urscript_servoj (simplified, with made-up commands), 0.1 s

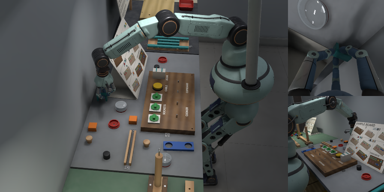R joints -20 62 49 -12 64 25, 613 201 805, 0 -14 -99, 100 1 0, 18, tips 0 -12 145, 18 9 145, -17 9 145. Torso joints 258. Base. Camera 266 1587 1982, 8 -76 -64, -99 -11 0
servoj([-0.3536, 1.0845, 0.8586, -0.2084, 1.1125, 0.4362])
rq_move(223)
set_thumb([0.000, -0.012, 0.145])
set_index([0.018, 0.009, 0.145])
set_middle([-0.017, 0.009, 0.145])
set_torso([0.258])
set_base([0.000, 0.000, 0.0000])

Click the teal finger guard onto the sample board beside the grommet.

servoj([-0.3884, 0.9613, 1.0525, -0.2065, 1.0570, 0.6071])
rq_move(249)
set_thumb([0.000, 0.000, 0.139])
set_index([-0.001, -0.001, 0.135])
set_middle([0.001, 0.001, 0.136])
